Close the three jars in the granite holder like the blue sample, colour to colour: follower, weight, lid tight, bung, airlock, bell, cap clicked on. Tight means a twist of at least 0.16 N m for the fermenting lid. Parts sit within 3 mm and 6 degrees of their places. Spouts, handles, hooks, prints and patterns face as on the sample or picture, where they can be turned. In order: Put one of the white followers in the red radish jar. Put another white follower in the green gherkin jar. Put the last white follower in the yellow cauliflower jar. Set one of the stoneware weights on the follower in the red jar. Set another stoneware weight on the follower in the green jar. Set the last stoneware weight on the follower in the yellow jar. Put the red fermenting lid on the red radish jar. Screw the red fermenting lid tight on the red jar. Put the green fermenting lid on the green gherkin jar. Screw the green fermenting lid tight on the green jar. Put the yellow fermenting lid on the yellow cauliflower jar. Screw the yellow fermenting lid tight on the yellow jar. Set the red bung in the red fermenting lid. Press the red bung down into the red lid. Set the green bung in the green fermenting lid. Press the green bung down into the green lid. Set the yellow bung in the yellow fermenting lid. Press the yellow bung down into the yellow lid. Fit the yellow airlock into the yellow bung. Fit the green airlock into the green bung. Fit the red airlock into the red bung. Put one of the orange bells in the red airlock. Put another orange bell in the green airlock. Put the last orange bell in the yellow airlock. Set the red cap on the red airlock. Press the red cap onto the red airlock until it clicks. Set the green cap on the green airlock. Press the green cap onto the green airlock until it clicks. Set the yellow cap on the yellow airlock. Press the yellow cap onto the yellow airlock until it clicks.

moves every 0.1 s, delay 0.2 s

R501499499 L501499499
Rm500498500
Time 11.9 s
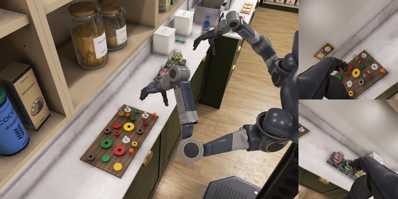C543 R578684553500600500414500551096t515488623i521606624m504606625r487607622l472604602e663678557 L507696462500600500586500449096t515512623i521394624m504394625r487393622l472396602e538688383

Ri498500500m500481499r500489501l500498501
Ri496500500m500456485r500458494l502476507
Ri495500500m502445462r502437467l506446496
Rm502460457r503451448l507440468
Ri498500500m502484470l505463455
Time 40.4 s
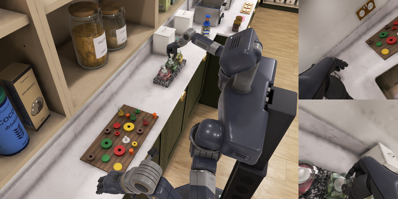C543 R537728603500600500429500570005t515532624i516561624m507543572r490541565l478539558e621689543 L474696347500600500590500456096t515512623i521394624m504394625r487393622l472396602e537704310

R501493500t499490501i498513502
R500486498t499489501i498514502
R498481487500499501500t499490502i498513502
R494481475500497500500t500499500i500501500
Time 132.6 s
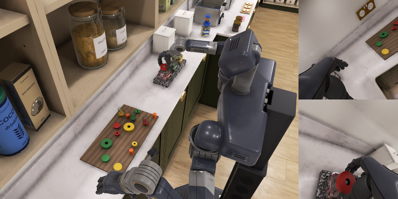C543 R524728578500600500459500591054t513513624i524581625m507583625r490540564l479539558e616675546 L474696347500600500590500456096t515512623i521394624m504394625r487393622l472396602e537705310

R502499500500517500500r500500497l501501498
Rt507509500l500500498
Rr500500497l500500498
Rl500500498
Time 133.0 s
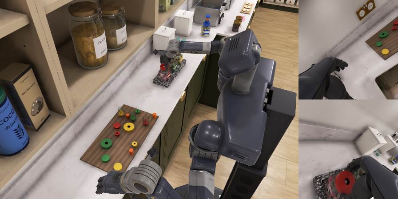C543 R524728578500600500478500598053t511513624i525581625m506582625r490540561l479540555e610674547 L474696347500600500590500456096t515512623i521394624m504394625r487393622l472396602e537705310

Rt505508500i499495500m500495499
Rt500503500i499498500m500498500r500500501l501500500
Rt497499500i500501500m500501500l500500501
Rt497498500i500502500m500502500
Rt498497500i500503500m500503500l500500501
Rt499495500i500504500m500504500
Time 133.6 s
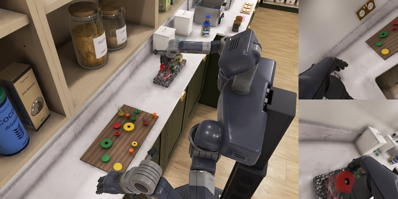C543 R524728578500600500479500598056t513512625i525582625m506583626r490540560l479540554e609674547 L474696347500600500590500456096t515512623i521394624m504394625r487393622l472396602e537705310

Rt501494500i500505500m500505500r500500502l500500502
Rt502496500i499504500m500503500l500499503
Rt503498500r500500502l500499504
Rr500500502l500500502
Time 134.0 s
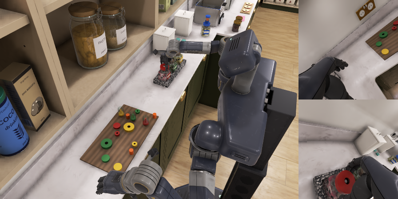C543 R524728578500600500479500598066t512506625i525587625m506588626r490540562l479540556e609674547 L474696347500600500590500456096t515512623i521394624m504394625r487393622l472396602e537705310

Rr500500502l500500502
Rr500500502
R501500500r500500502
hold
hold
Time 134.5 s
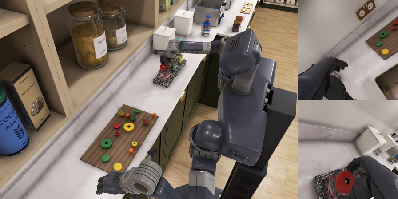C543 R524728578500600500479500598068t515506625i524588625m506589626r490540565l478539560e609674547 L474696347500600500590500456096t515512623i521394624m504394625r487393622l472396602e537705310

R501493499t500498500i500502500m500502500
R501487497e499491500
R499482489500498500500m500501500e499489500
R496481478500494500500e501488499
R493490464500491500500e499493499
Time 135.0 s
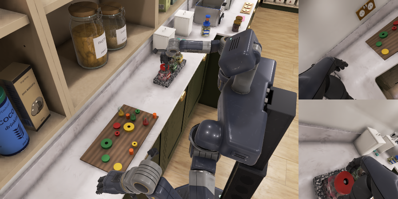C543 R524724577500600500478500598071t515504625i524590625m506590626r490540566l478539560e609671547 L474696347500600500590500456096t515512623i521394624m504394625r487393622l472396602e537704310

R491500454500488500500e496499500
R489505450500487500500e495503502
R490506450500487500500e490503502
R490507450500487500500e486502502
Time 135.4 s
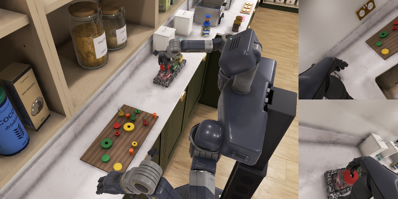C543 R520722560500600500464500593071t515504625i524590625m506590626r490540566l478539560e608670547 L474696347500600500590500456096t515512623i521394624m504394625r487393622l472396602e537704310

R490507449499487500500e483502502
R489506450499487500500e479502502
R488506450500487500500e475502502
R486506451500487500500e470502501
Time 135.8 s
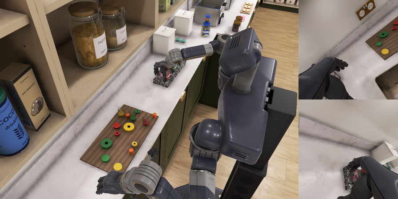C543 R515725538500600500446500584071t515504625i524590625m506590626r490540566l478539560e601671548 L474696347500600500590500456096t515512623i521394624m504394625r487393622l472396602e537705310

R484506452500487500500e465503499
R482506453499486500500e464504497
R480506453499486500500e462505495
R478506454500487500500e458505492
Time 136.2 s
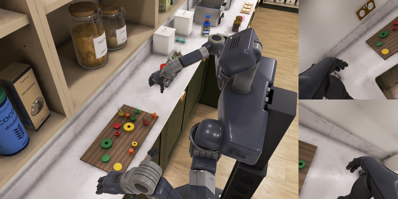C543 R508728516500600500430500571071t515504625i524590625m506590626r490540566l478539560e585672547 L474696347500600500590500456096t515512623i521394624m504394625r487393622l472396602e537705310

R476506456500487500500e457506488
R474506457500487500500e459504486
R473506458499487501500e461504482
R471505460499487501500e463505480
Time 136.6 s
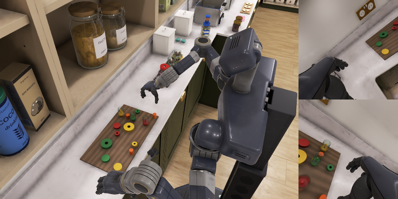C543 R497731496501600500416500555071t515504625i524590625m506590626r490540566l478539560e566674542 L474696347500600500590500456096t515512623i521394624m504394625r487393622l472396602e537705310

R469505461500487500500e465506480
R467506463500487501500e466507476
R466506464500487501500e469507475
R465505465500487501500e472506475
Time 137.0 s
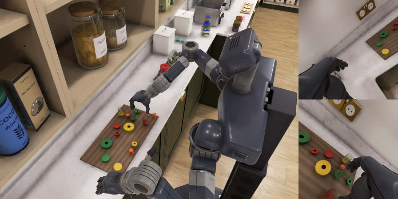C543 R483733477501600500407501537071t515504625i524590625m506590626r490540566l478539560e550676532 L474696347500600500590500456096t515512623i521394624m504394625r487393622l472396602e537705310

R464505466499488501500e473507472
R463505467499488501500e474506470
R463505467500488501500e477506470
R464505466500487501500e478509467
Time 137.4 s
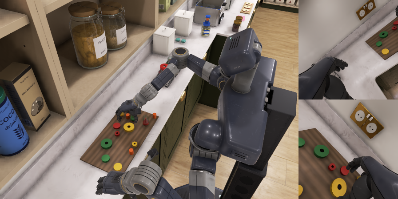C543 R466736461501600500402501518071t515504625i524590625m506590626r490540566l478539560e537678519 L474696347500600500590500456096t515512623i521394624m504394625r487393622l472396602e537704310

R464505466499488501500e479507464
R467506471500489501500
R473507476500491501500
R484509485499494501500
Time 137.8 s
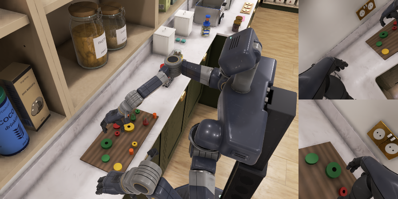C543 R449739446501600500400501499071t515504625i524590625m506590626r490540566l478539560e528682504 L474696347500600500590500456096t515512623i521394624m504394625r487393622l472396602e537704310

R494510495
R500507501
hold
hold
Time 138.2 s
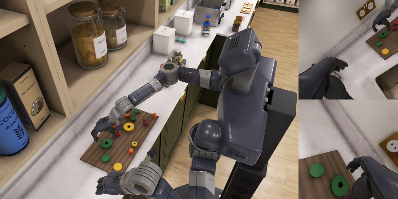C543 R443744440500600500400500492071t515504625i524590625m506590626r490540566l478539560e526685498 L474696347500600500590500456096t515512623i521394624m504394625r487393622l472396602e537704310

hold
hold
hold
hold
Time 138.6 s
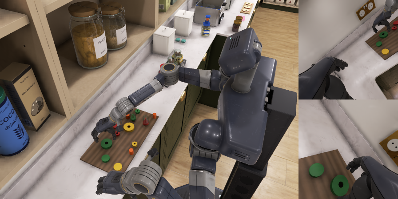C543 R443744440500600500400500492071t515504625i524590625m506590626r490540566l478539560e526685498 L474696347500600500590500456096t515512623i521394624m504394625r487393622l472396602e537704310

R502498502
hold
hold
hold
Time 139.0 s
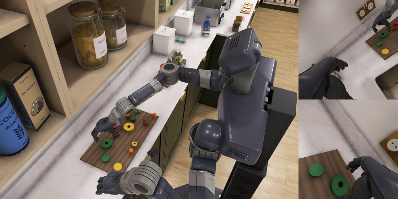C543 R443744441500600500400500492071t515504625i524590625m506590626r490540566l478539560e526685499 L474696347500600500590500456096t515512623i521394624m504394625r487393622l472396602e537704310

R501505501
R501511502
R501517502
R501521502e500507497
R501518501e499505496
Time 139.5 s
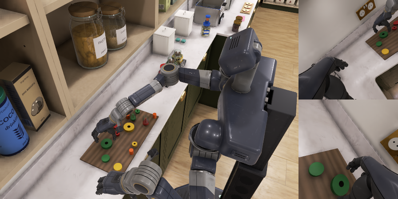C543 R443747441500600500400500492071t515504625i524590625m506590626r490540566l478539560e526688498 L474696347500600500590500456096t515512623i521394624m504394625r487393622l472396602e537704310

R501511500t500503500i500496500m500496500e500505497
R502505500t500504500i500495500m500495500e499503497
Ri500495500m500495500e500501499
Rt500504500i500495500m500495500
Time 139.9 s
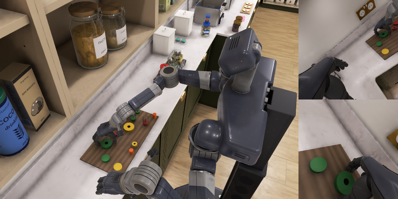C543 R443754441500600500400500492068t515505625i524588625m506588626r490540566l478539560e526689498 L474696347500600500590500456096t515512623i521394624m504394625r487393622l472396602e537704310

Ri500495500m500495500
Rt500503500i500495500m500495500
Rt500504500i500495500m500495500
Rt500499500i500495500m500495500
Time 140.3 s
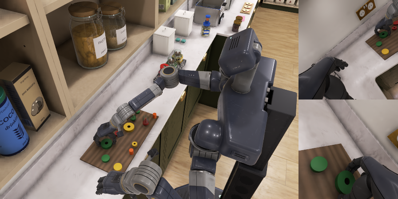C543 R443754441500600500400500492057t515509625i524582625m506582626r490540566l478539560e526689498 L474696347500600500590500456096t515512623i521394624m504394625r487393622l472396602e537704310

Rt500502500i500499500m500499500
Rt501508500i500499500m500498499r500500499l501501499
Rt501513499i499497500m500497499r500500497l501500497
R501498500t501513499m500495499l501500497
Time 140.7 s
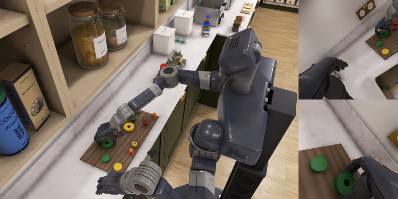C543 R443754441500600500400500492055t515509625i524580626m506579626r490540566l479539559e526689498 L474696347500600500590500456096t515512623i521394624m504394625r487393622l472396602e537704310

R501492500i499493499m500493499r500500497l501500497
R502485501i500492499m500492498r500500497l501500497
R506474505
R511466510t500512499r499500497l500500498
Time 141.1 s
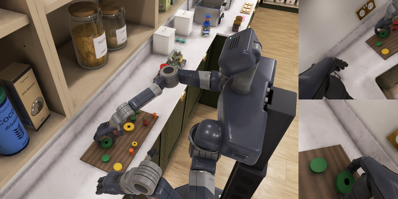C543 R443751441500600500400500492053t515511624i524579625m506579625r491540562l480539556e526688498 L474696347500600500590500456096t515512623i521394624m504394625r487393622l472396602e537704310

R521469521
R531478531500499500500i499494499m500494499r500501497l500501498e519487540
R537485537e524489542
R539490539e530493543
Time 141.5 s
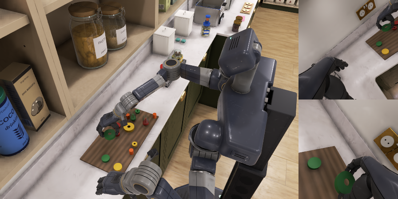C543 R451739450499600500400499491053t515511624i524579625m506579625r490540559l479540553e532682511 L474696347500600500590500456096t515512623i521394624m504394625r487393622l472396602e537705310

R539493538500499499500r499501499l500501499e534496541
R540494538e537496538
R540492538e540494535
R540494539500499499500r500501499l500501499e544498532
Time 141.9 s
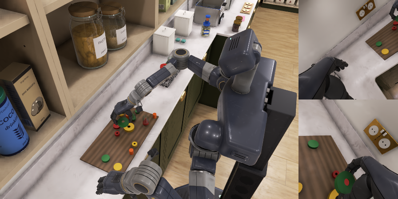C543 R468735467499600500400499490053t515511624i524579625m506579625r490541557l479541552e547679530 L474696347500600500590500456096t515512623i521394624m504394625r487393622l472396602e537704310

R539493540e547497529
R538493540e549495525
R537493541500499500500e553497521
R535492541e555497517
